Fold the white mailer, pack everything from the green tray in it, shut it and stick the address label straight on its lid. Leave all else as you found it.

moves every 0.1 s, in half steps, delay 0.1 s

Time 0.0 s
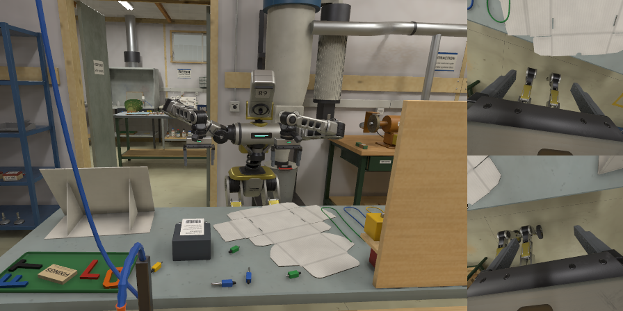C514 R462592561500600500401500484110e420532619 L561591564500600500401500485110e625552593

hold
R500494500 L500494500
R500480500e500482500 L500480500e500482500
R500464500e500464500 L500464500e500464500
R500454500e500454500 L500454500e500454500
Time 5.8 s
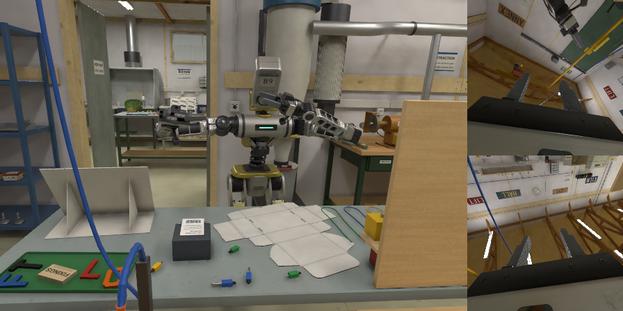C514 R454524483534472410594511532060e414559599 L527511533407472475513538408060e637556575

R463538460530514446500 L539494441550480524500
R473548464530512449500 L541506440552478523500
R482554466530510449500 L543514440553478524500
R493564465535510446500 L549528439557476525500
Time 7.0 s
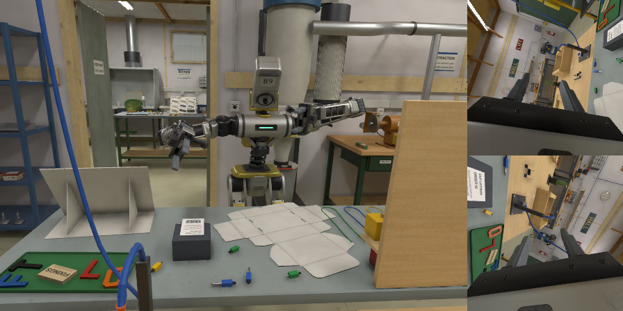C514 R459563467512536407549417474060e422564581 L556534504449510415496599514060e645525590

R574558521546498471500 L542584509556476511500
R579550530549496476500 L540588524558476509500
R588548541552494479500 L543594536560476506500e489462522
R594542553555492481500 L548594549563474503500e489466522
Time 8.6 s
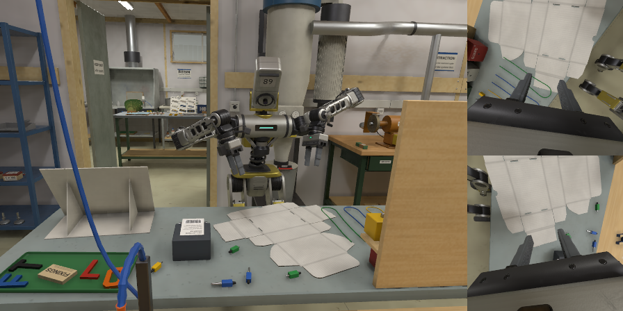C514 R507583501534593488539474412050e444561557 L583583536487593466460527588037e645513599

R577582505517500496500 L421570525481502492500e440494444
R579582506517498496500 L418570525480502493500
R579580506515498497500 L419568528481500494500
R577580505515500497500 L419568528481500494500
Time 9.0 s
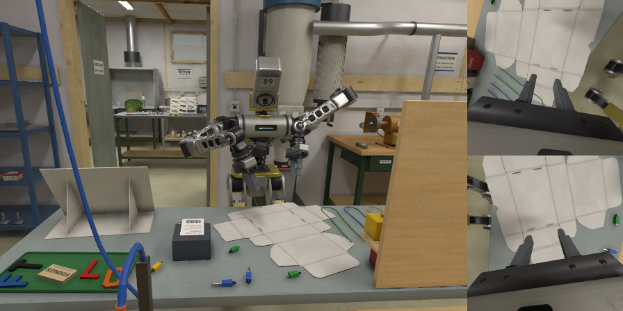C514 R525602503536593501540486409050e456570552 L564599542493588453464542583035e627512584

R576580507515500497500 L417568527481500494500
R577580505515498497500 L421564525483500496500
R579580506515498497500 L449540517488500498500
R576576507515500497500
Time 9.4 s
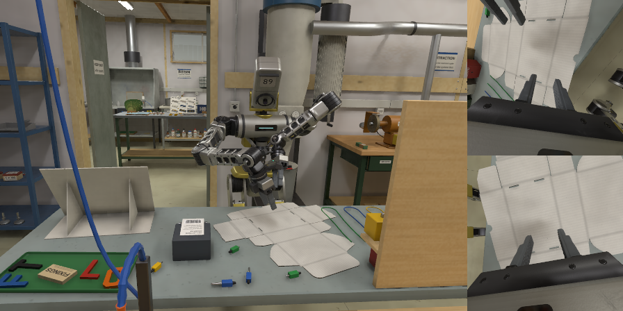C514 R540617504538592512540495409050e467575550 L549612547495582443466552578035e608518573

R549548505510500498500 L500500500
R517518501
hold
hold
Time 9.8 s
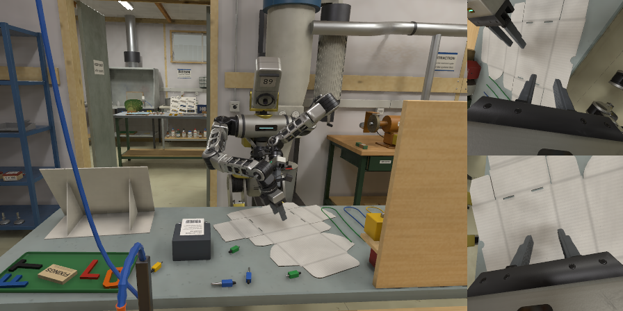C514 R548626505539591517540500409050e479580549 L548612547495582442466553578035e605520571

hold
hold
R500526503
R502552504
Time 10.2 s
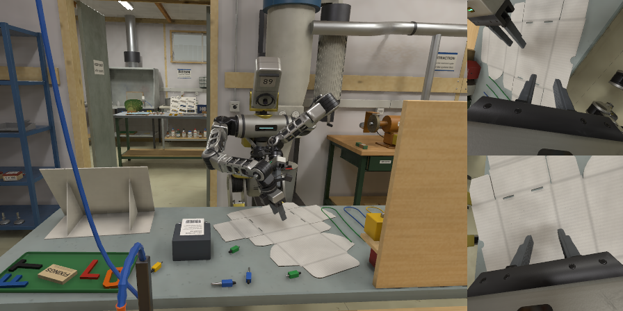C514 R548626505539591517540500409050e478580549 L548612547495582443466553578035e605520571

R502548504
R500526500
R500516500
R499516504
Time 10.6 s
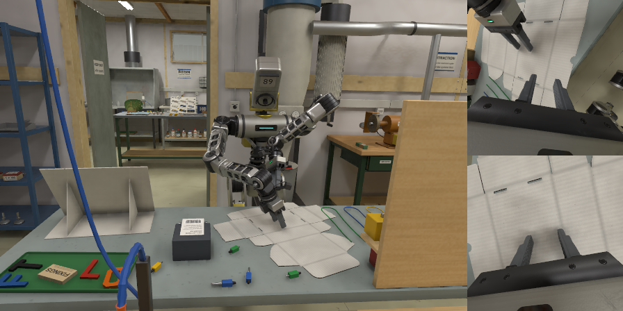C514 R548635506539591517540500409050e480583551 L548612547495582443466553578035e605520571

R493514518
R486514535e460510510
R480514546
R481514544
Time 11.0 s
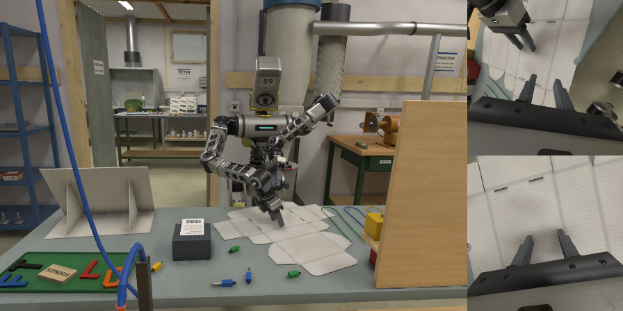C514 R546635511539591516540499408049e473584552 L549612547495582442466553578035e605520571

R485514530502498501500
R493514515
hold
hold
R498516506 L484524515488500495500
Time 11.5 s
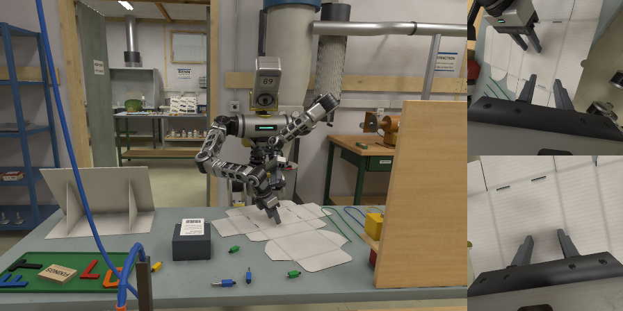C514 R545635514539590517541499409049e470585553 L549612547495582443466553578035e605520571

R498518506 L468550531478500489500
L459560539472502487500e391580468
R498520506 L463556537472502489500e409602475
L471550531480502493500e438600484
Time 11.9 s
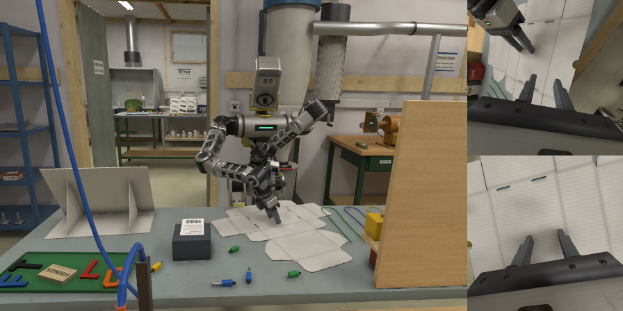C514 R545635514539590517541499409049e470586553 L542622554501572430471567568035e585536565

L479546522488500495500e462590492
L488556511498500499500e494584492
Re499508504 L497562500504502501500e523582491
L508542481e547556490
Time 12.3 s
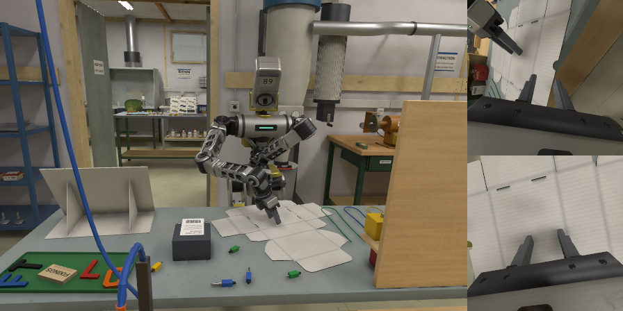C514 R545635514539590517541499409049e470586553 L538634558502567426473572564035e583554563

L516512466502500501500e556526493
L513476469e559510495
L507450480504500501500e552488497
L508444478512500505500
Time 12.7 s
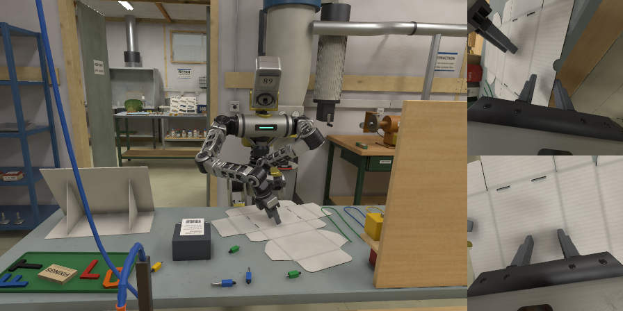C514 R545635514539590517541499409049e470585553 L540635553501568426472571565035e592558562

L513450469519500508500
L515464463525498511500
L514478465529498512500
L513486466532500514500
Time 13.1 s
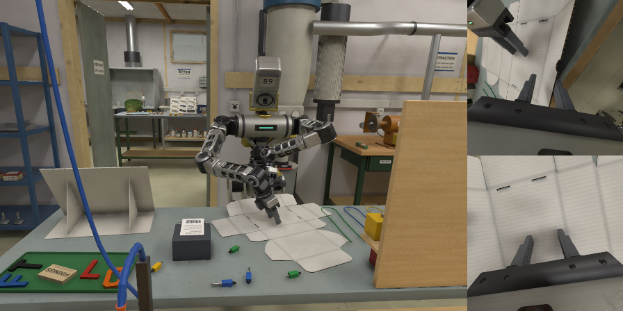C514 R545635514539590517541499409048e470586553 L543625548496579439468557576036e609549564

L512490468531500516500
L512494471531500516500
L511498472533500517500
L511500472533500517500
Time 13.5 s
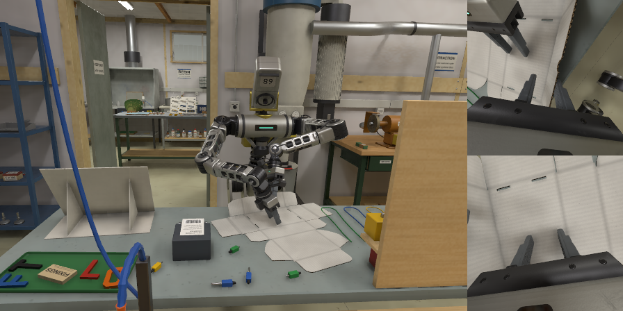C514 R545635514539590517541499409048e470586553 L545623543486591460463533587036e621548567

L508504475530500517480
L503532490521502518500e522522508
L499556502511500515500e515536504
L497546510506500508500
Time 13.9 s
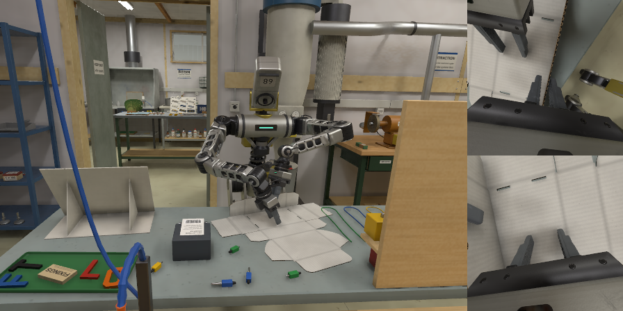C514 R545635514539590517541499409048e470585553 L546625540475594477461512591016e626551569

L496520507
hold
hold
hold
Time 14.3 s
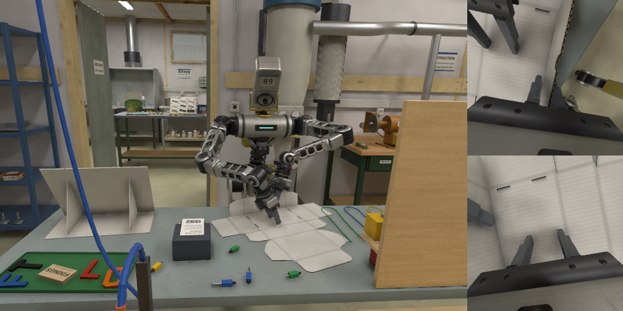C514 R545635514539590517541499409049e470586553 L545630542472594479461509592016e627555569

L500500497500500500484
hold
hold
hold
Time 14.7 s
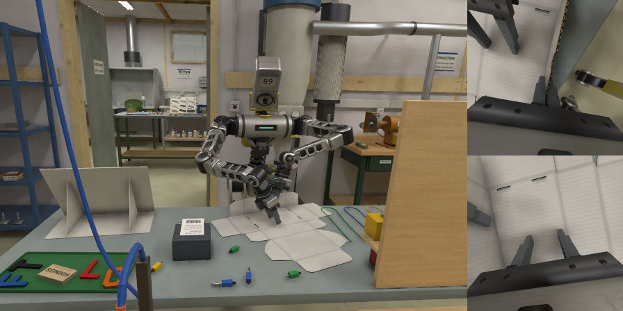C514 R545635514539590517541499409049e470586553 L545630542472594479461509592003e627555569

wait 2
R497476510500506503500
R496434517500514506500 L503500500
R497408521496524507500 L519500506500506500500
R495418530497530510504 L538502511500514500500
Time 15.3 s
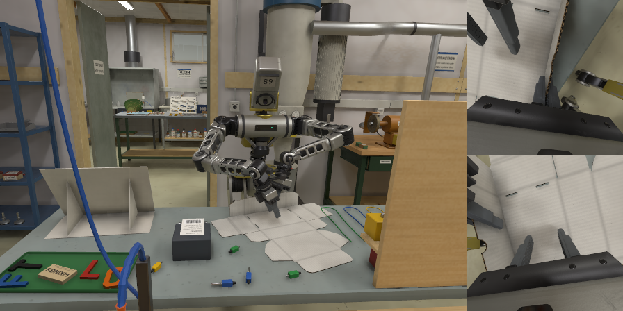C514 R544624517537592513531500405050e466582552 L547630542472594479463510592003e628555570

R483436541497530510500 L548502512502518501500
R470452554495524509500 L549502510502516501500
R455472569494514508500 L549502510502516501500
R444490581495504506500e429492531 L548502512502516501500
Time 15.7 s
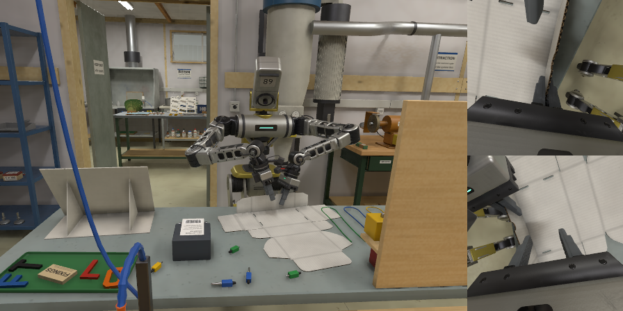C514 R538613528532595502514497401054e456578555 L557630544469593483475509596003e638554576

R439502587495500506500 L548502512502516501500
R437504586495500506500 L545502512500516500500e534494528
R439504584495500506500 L528502508e520490517
R443504580495500506500 L509502502502502501500e506494505
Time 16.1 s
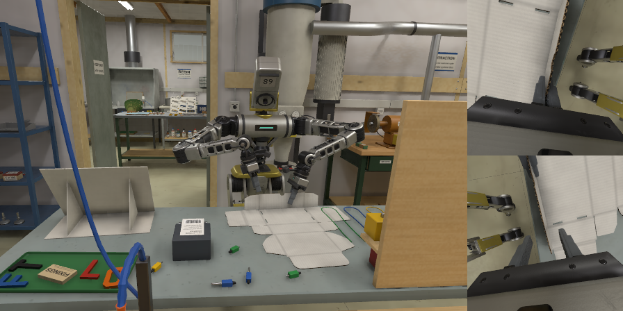C514 R525613547529596497513492401054e440577564 L566630546467593486486510598003e645552581

R459508554 Le500502500
R480512527 L500502500
R494516510502498501500
R497524503
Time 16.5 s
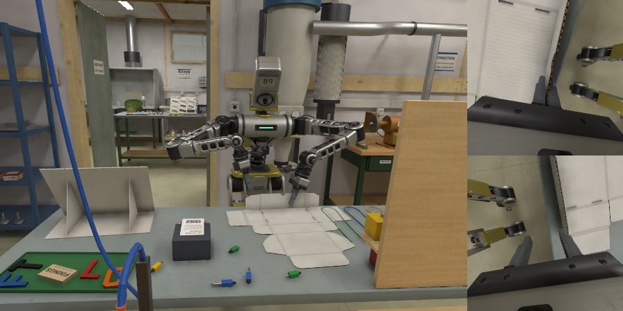C514 R519614554527596495513491401054e435576569 L566630546467594486486509599003e645552581

R498556496
R499580489
R502558470
R507518451
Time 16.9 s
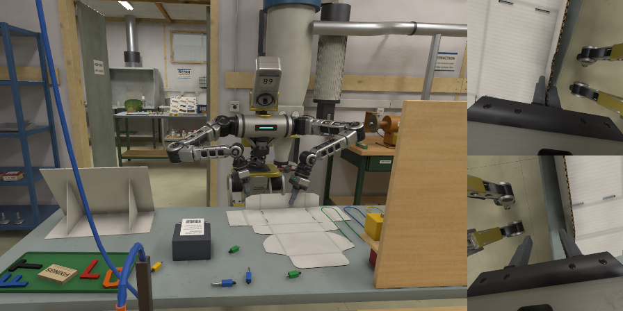C514 R519627552527596496514492401054e435581571 L566630546467594486486509599003e645552582

R518496442
R530492446
R545494457
R554496467
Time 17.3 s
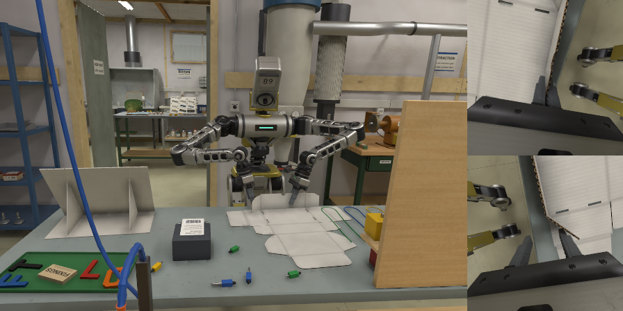C514 R525626541527596496514492401053e442582565 L566630546467593486485510598003e645552582

R555498484
R554498501
R546500510
R538502514
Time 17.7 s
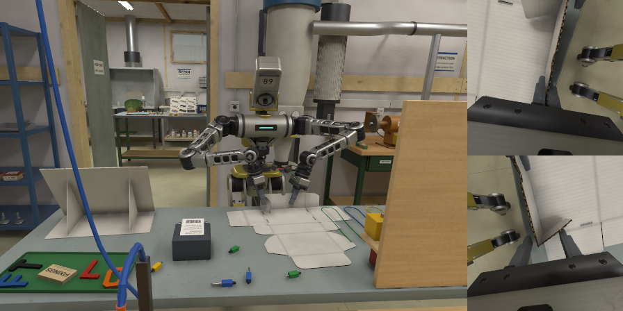C514 R535626539526596496514492401054e451584560 L566630546468594486485510598003e645552582

R534502516
R532500514
R520500507
hold
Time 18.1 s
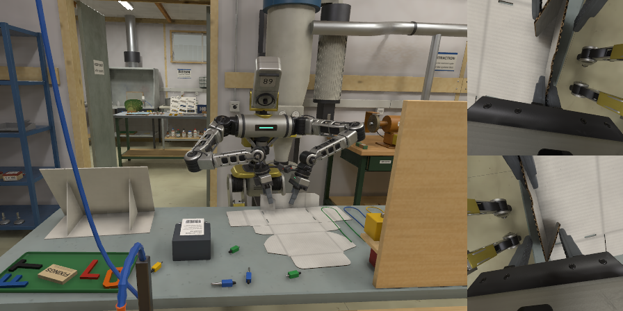C514 R542626542527596495514491401054e457586558 L566630546468594486486510598003e645552582

hold
R499500502500500500460
R499500502500500500460
R500502500500500500478
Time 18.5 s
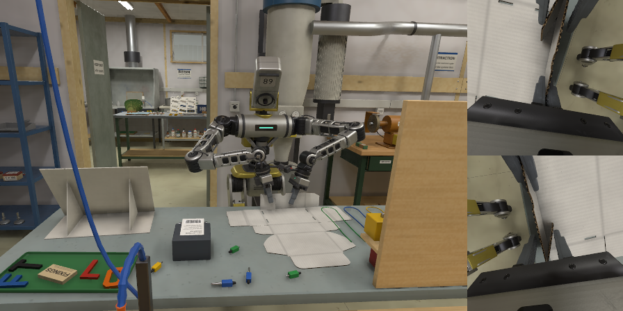C514 R543626542527596495514491401014e458586557 L566630546467594486486510599003e645552581

R500502500
hold
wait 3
R500500500500500500528
hold
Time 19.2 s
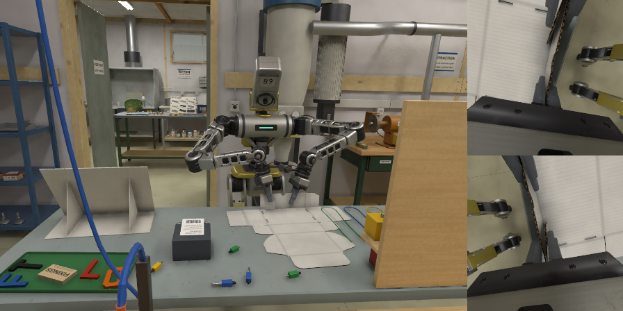C514 R543626542527596495514491401012e458586557 L566630546467594486486509599003e645552581

hold
hold
R498482493500500500530
R494450479
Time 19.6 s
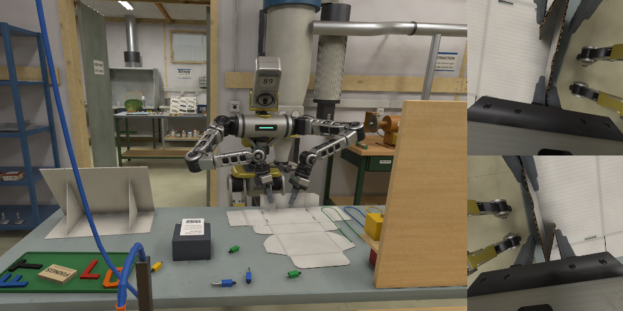C514 R542625542527596495514491401069e458585557 L566630546467594486486509599003e645552582

R488432474
R481436479
R480454483501500498460
R481474482502500494460
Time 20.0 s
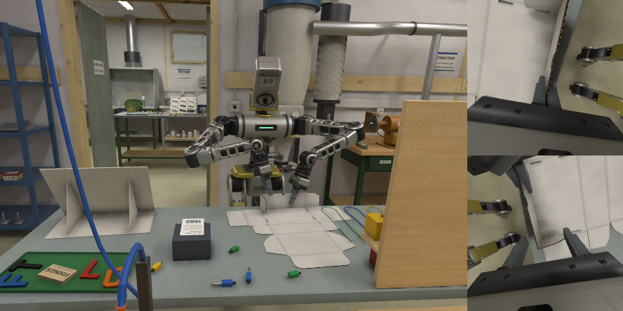C514 R539613538527596495514491401070e457580555 L566630546467594486486509599003e645552581

R476496466503498490460
R467512443506498484468
R457524424507500480500
R452528417507500477500
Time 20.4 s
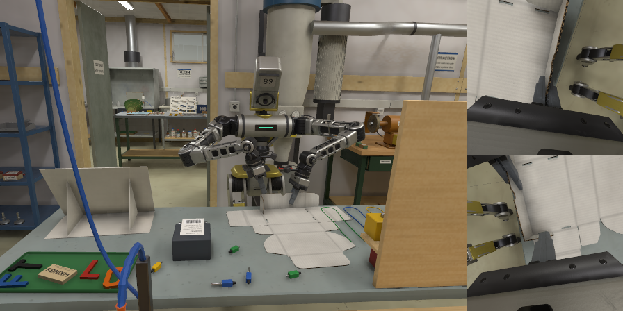C514 R533613528536593499514493401000e451579558 L566630546467594486486509599003e645552581

R450528413508500475500
R450528413508498475500
R450528413508498475500
R450528413508500475500
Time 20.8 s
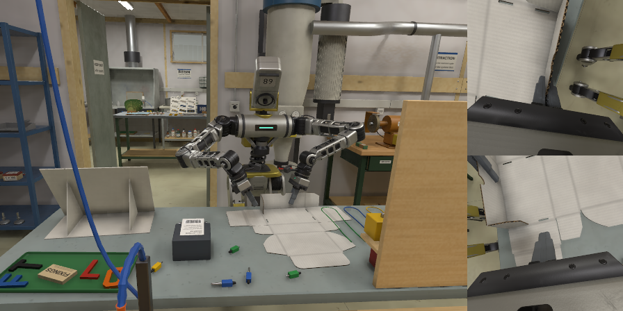C514 R523619510552585505514498401000e447582561 L566630546467594486486509599003e645552581

R459530428506500481500 L500494500
R473530451503500487500 L501480498500500506500
R488540474501500493500 L501466498499500507500
R498560487500500497500 L502464501499500507500
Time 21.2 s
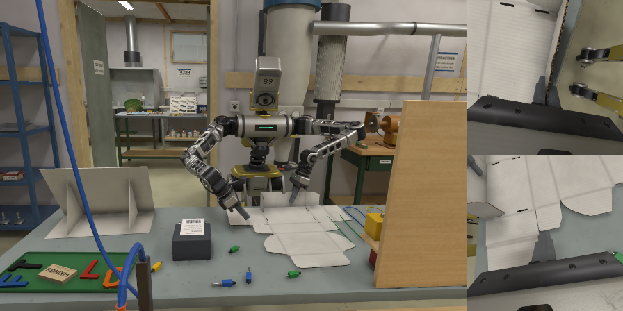C514 R515627496563577509514500401000e455585558 L566627546465593486485509598003e647551583

R520558498e521516497 L499472502500500506500
R550530506e521510494
R557502507 L500506500
R536490504 L500522500503500497500
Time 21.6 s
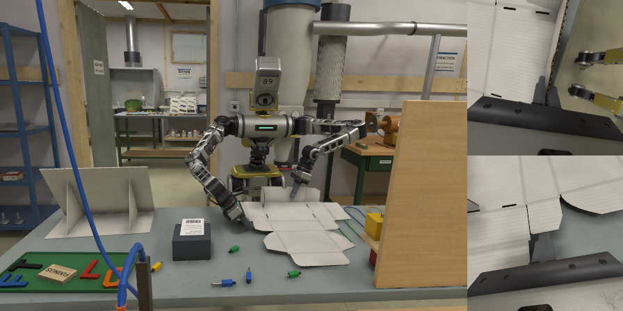C514 R522634496563577509514500401000e459587557 L567624546464592486484509598003e648550584

R522480505 L494532500501502496500
R523468507 L494536500500504494500
R533464504 L497528500
R543468505 L499514502501502498500
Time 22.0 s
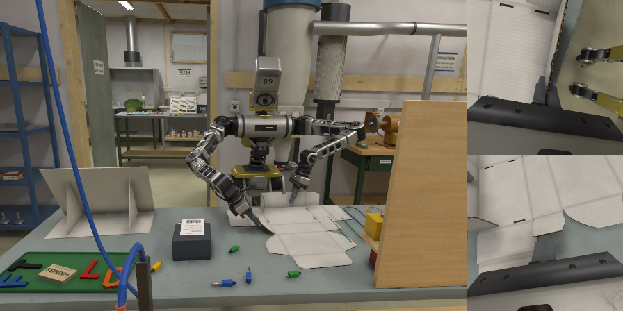C514 R527629497563577509514500401000e459586557 L566629546467593486485509598003e646552582

R549478507
R553488508
R554502507
R554516507
